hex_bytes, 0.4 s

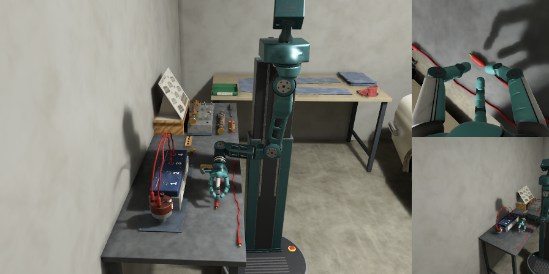R 50 1023 1405, -5 89 -45, 10 45 88, 29, tips 0 -30 152, 17 10 152, -16 9 152. Base. Camera 1069, 0 44 90, 100 1 0

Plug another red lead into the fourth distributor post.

811853957800800800CD3800800800800800800800800800800800800
